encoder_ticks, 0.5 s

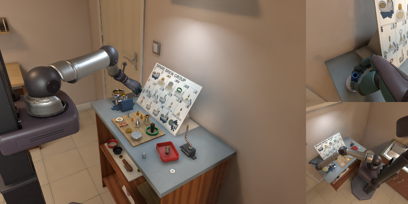R joints -25 88 40 49 74 -62 -23, 691 376 42, 44 29 -85, 56 -83 0, 15, tips 15 30 125, 24 59 126, 6 60 126, -10 40 61, -21 39 55. Torso joints 834. Base. Camera -29 -757 713, 53 69 -49, 81 -58 6
1768,3046,2507,2602,2890,1341,1784,15,15,30,125,24,59,126,6,60,126,-10,40,61,-21,39,55,834,0,0,2048

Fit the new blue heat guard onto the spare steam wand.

1780,3013,2513,2639,2896,1328,1785,0,15,36,123,23,56,125,6,57,125,-10,41,59,-21,40,53,834,0,0,2048
